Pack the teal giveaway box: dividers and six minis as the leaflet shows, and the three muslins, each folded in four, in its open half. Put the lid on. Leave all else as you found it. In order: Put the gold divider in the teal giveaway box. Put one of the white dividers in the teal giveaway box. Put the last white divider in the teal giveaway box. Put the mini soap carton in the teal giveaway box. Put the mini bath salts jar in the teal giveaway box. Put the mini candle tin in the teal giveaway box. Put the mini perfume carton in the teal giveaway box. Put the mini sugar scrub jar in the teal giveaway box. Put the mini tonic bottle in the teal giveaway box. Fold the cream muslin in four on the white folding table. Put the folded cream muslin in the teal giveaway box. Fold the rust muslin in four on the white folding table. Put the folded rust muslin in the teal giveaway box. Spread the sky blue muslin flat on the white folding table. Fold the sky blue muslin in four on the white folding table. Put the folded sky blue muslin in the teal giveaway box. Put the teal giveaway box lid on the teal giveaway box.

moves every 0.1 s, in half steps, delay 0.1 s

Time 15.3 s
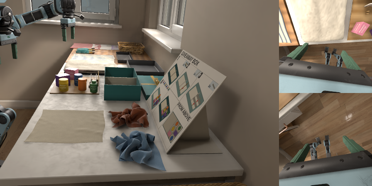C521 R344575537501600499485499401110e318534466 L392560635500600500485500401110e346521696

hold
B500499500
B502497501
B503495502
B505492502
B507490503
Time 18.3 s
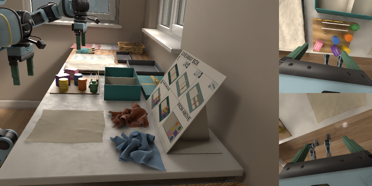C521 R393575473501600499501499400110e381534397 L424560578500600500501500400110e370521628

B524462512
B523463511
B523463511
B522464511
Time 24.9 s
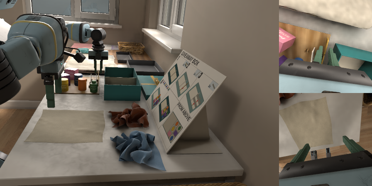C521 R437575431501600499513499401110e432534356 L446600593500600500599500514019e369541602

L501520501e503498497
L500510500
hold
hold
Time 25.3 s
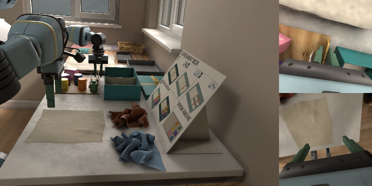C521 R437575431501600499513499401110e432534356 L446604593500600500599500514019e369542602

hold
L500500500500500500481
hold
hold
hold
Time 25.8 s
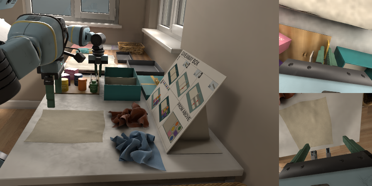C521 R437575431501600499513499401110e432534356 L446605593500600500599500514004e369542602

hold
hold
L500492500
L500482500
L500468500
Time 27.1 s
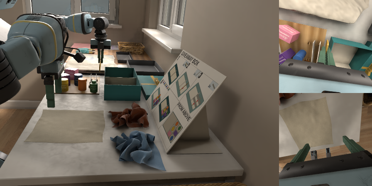C521 R437575431501600499513499401110e432534356 L450582590500600500600500508003e373535600

L535494470500534500500
L536500465500536500500
L536500465500536500500
L535502467500536500500
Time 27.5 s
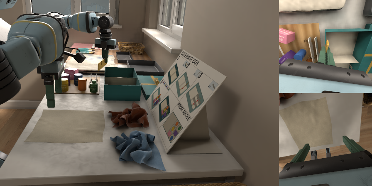C521 R437575431501600499513499401110e432534356 L458580583500600500599500483003e380532596

L535502467499534499500
L536502465499534499500
L537502467501536499500
L536502468501536499500e537490472
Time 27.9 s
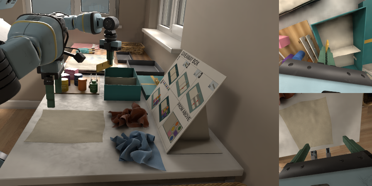C521 R437575431501600499513499401110e432534356 L465581576500600500591500458003e388532592

L535502467500534500500
L535500467500534500500
L536500465500536500500
L536502468500536500500
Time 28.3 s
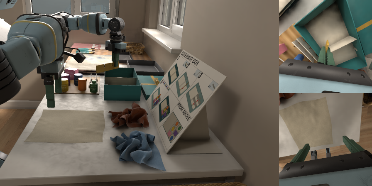C521 R437575431501600499513499401110e432534356 L473581569500600500577500436003e396531586

L535502467500534500500
L535502467500534500500
L535500467501536499500
L536502468501536499500
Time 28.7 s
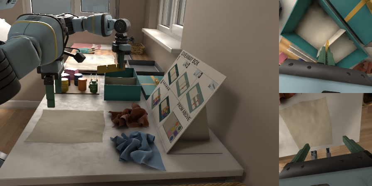C521 R437575431501600499513499401110e432534356 L481581562500600500557500418003e404532579

L537500467500536500500
L536500465500534500500
L535502467500534500500e532498453
L533502468500534500500
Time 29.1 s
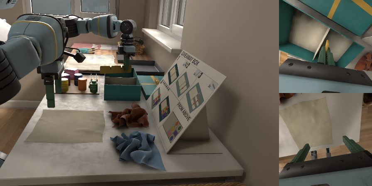C521 R437575431501600499513499401110e432534356 L488581556500600500537500407003e412533570

L532500470499530499500
L523502478501522499500
L516500488501514499500
L506500494500508500500
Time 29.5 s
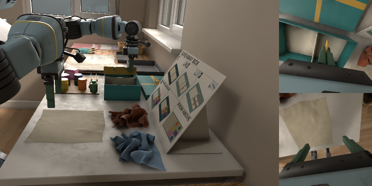C521 R437576431501600499513499401110e432534356 L494582549500600500514500401003e417533561

L501500499
hold
hold
L502500493
L503502486
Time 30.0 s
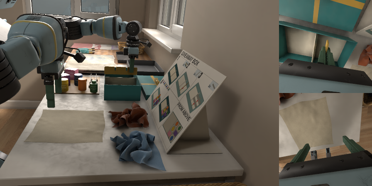C521 R437575431501600499513499401110e432534356 L495582549500600500512500401003e418534559

L508504473500502500500
L508504465
L508510465500502500500
L506520472
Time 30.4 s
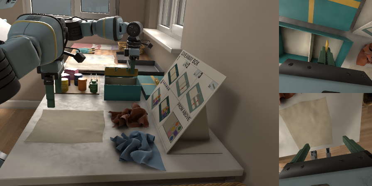C521 R437575431501600499513499401110e432534356 L496582544500600500511500401003e420534556

L505534485
L501542496
L500544500
L500542500
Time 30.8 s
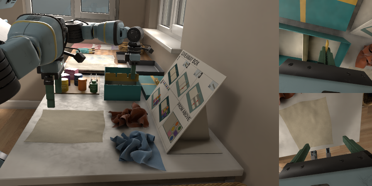C521 R437575431501600499513499401110e432534356 L497589540500600500511500401003e421537555

L500532500
L500520500
hold
hold
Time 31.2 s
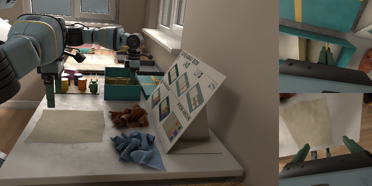C521 R437575431501600499513499401110e432534356 L497596540500600500511500401003e421541556

hold
hold
L500502503
L500504503
L500506503e500496500
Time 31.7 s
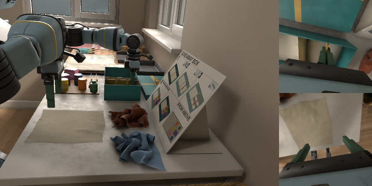C521 R437575431501600499513499401110e432534356 L497596540500600500511500401003e421541556

L499508501
L499508499
L500510500
L500512500
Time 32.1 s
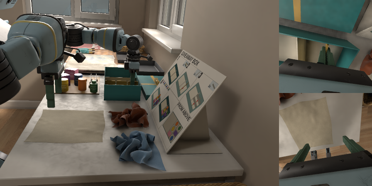C521 R437575431501600499513499401110e432534356 L497598540500600500511500401003e421541556

L500514500
L500512500
L500510500
hold
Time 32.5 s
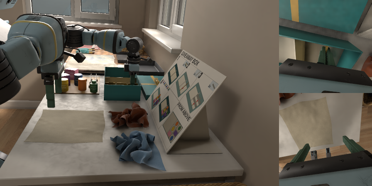C521 R437575431501600499513499401110e432534356 L497600540500600500511500401003e421542556

hold
hold
L500504500
L500510500
L500514500
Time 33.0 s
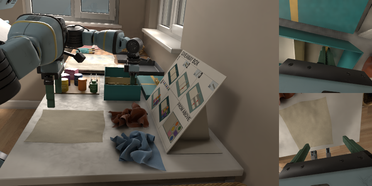C521 R437575431501600499513499401110e432534356 L497601540500600500511500401003e421543556

L500514500
L500512500
L500512500
L500510500
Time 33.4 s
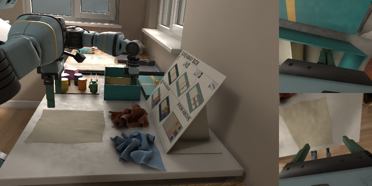C521 R437575431501600499513499401110e432534356 L497604540500600500511500401003e421544556

L500506500
hold
hold
L500502500500500500515
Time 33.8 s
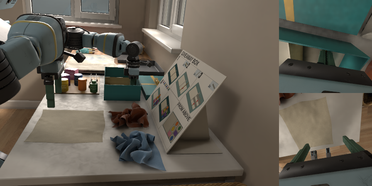C521 R437575431501600499513499401110e432534356 L497605540500600500511500401003e421545556

hold
hold
hold
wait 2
L500492500
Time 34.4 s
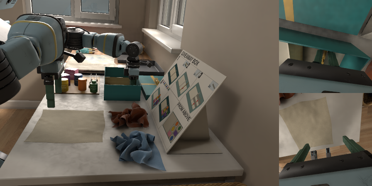C521 R437575431501600499513499401110e432534356 L497606540500600500511500401018e421545556

L500480500
L500460500
L499444501
L494434503
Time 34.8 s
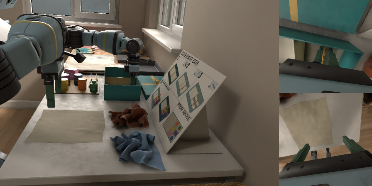C521 R437575431501600499513499401110e432534356 L497601540500600500511500401018e421543556

L487432507e487456512
L477436511500496500500e483456525
L471446516500490500500
L467468521500480500500
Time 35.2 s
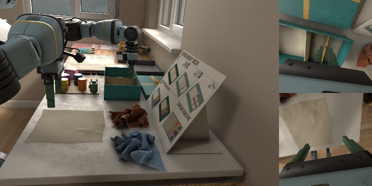C521 R437575431501600499513499401110e432534356 L493586542500600500513500401018e419535559

L464484523500470500500
L463496525499464501500
L464498526499462501500
L466500525500464500500
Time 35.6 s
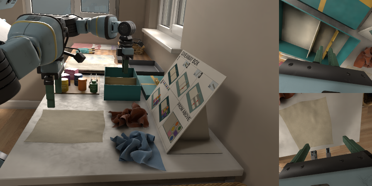C521 R437575431501600499513499401110e432534356 L486582547500600500535500406018e412532569

L464500523500464500500
L464500523500464500500
L463500525499464501500e468490533
L463500525499464501500
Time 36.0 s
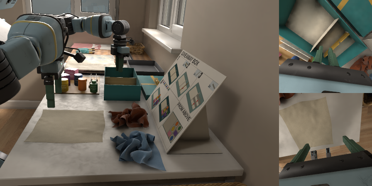C521 R437575431501600499513499401110e432534356 L478582552501600500559500419018e405531577

L466500525500464500500
L466500525500464500500
L464500526500464500500
L464500526500464500500
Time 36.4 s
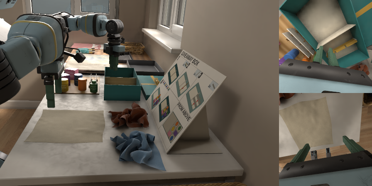C521 R437576431501600499513499401110e432534356 L470582558501600500578499438018e398530584

L464500523499464501500
L464500523500464503500
L463502525501464501500
L463500525500464500500e464498523
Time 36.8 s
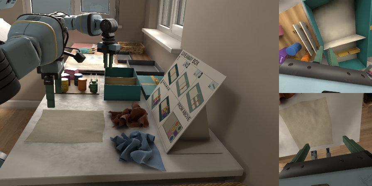C521 R437575431501600499513499401110e432534356 L463582563500600500592500461018e391531590

L464500526500464500500e463496522
L466500525500464500500
L464502523499466501500
L466510522499466501500
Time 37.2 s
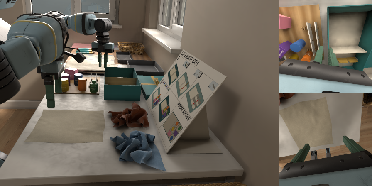C521 R437575431501600499513499401110e432534356 L455583568501600500599499487018e383531595

L468518522500468500500
L471532519500474500500
L474540516500480500500
L481536512501488501500
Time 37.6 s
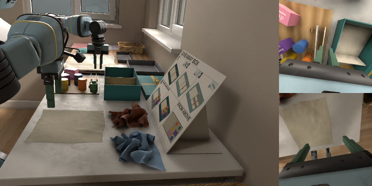C521 R437575431501600499513499401110e432534356 L448588572500600500600500509018e375534599

L490524507500492500500
L496512501
hold
hold
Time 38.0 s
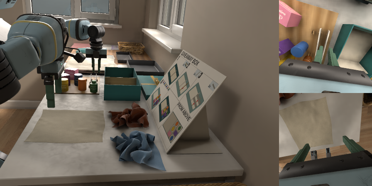C521 R437575431501600499513499401110e432534356 L446592574501600500599499514018e373537600

L500500500
hold
L500506500
L499514501
L499526501
L500536500
L500540500501502501500e504504499
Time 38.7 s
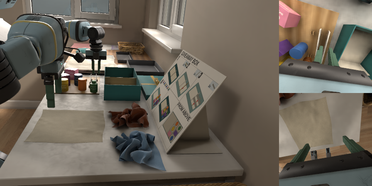C521 R437575431501600499513499401110e432534356 L446595574501600500599499514018e372538601

L500540500
L501528501500500500500
L499520501
hold
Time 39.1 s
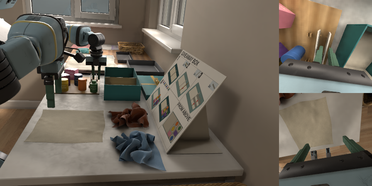C521 R437575431501600499513499401110e432534356 L446603574500600501599500513018e373539600

L500504500
hold
hold
L500500500500500500482
hold
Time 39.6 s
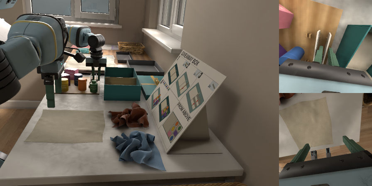C521 R437575431501600499513499401110e432534356 L446604574500600500599500513018e373540601

hold
hold
hold
hold
L500492500
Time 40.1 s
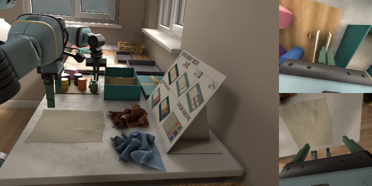C521 R437575431501600499513499401110e432534356 L446604574500600500599500513003e373540601

L500482500
L500464500
L501450499
L507436496
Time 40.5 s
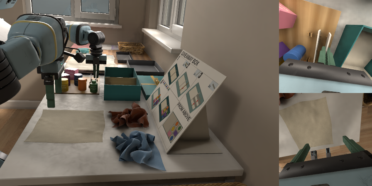C521 R437575431501600499513499401110e432534356 L446599574500600500599500513003e373539601

L511432492e509472492
L523432486e523464483
L536442477e539470477
L552460467e553474469
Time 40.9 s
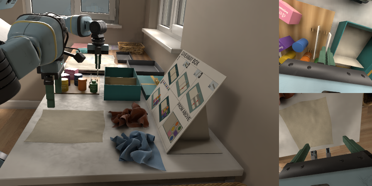C521 R437575431501600499513499401110e432534356 L450585572500600500599500514003e375533599

L563480459500502500500
L573494452
L576500449
L577502448499502499500
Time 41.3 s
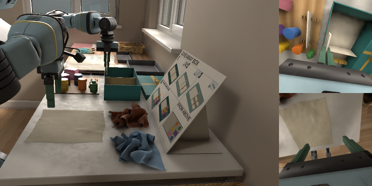C521 R437575431501600499513499401110e432534356 L464581563499600500599501513003e389529591

L577502451
L576504452
L572504453501502499500e562498429
L563506459
